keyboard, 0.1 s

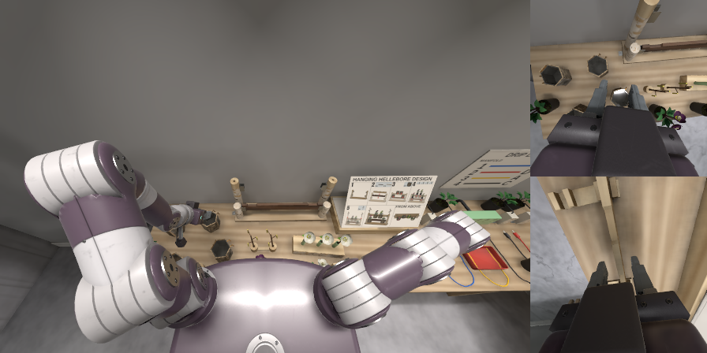R 555 920 200, -1 100 0, -2 0 100, 44. L -252 651 325, 13 87 48, 97 0 -26, 40. Base. Head 0 52. Camera 1804, 0 78 62, 100 0 0

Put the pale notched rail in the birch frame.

R> d1 f12
